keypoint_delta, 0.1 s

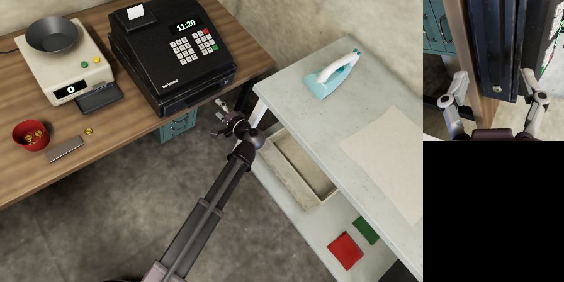R 138 833 542, -56 31 77, -18 -95 25, 54. Camera 1716, 12 89 43, 99 -14 0

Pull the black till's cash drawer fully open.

R500520500500496501501496499
